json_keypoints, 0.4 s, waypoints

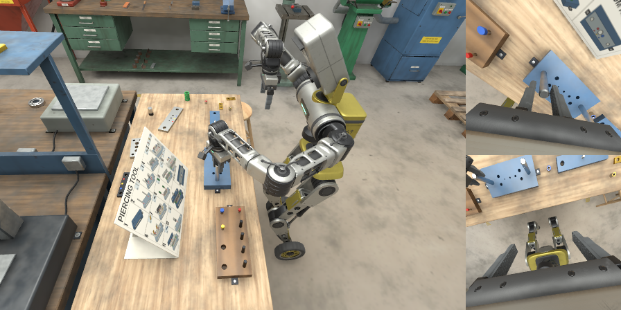R 276 -45 333, 0 0 -100, 0 -100 0, 110. L 479 152 121, 0 -1 -100, 50 -87 0, 29. Base. Camera 507 833 921, -9 -68 -73, -100 7 5
{"right": {"points": [275.8, -44.8, 453.0, 275.8, 20.2, 333.1, 275.8, -109.8, 333.0]}, "left": {"points": [478.7, 152.7, 240.7, 491.1, 130.8, 120.8, 466.5, 173.5, 120.6]}, "base": [0.0, 0.0, 0.000]}

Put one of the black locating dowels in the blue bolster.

{"left": {"points": [472.4, 173.0, 281.6, 484.5, 152.0, 161.5, 460.3, 195.0, 161.6]}, "base": [-0.7, 0.0, 0.000]}
